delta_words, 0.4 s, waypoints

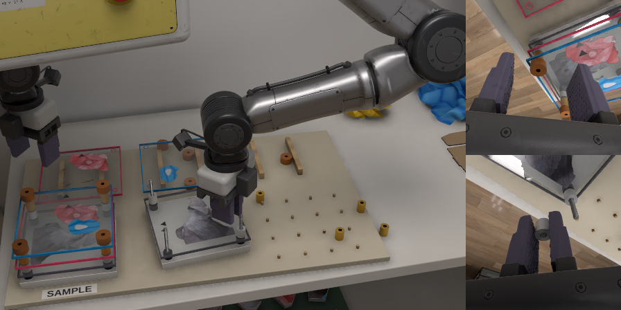R -11 703 790, 0 100 -1, 52 0 85, 15. L -348 663 900, 1 100 0, 90 0 -43, 56. Base. Camera 1628, 0 60 80, 100 0 0

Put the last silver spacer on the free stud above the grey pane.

R left 100 up 13 near 11 cw 1 close 15 L right 0 B500500500
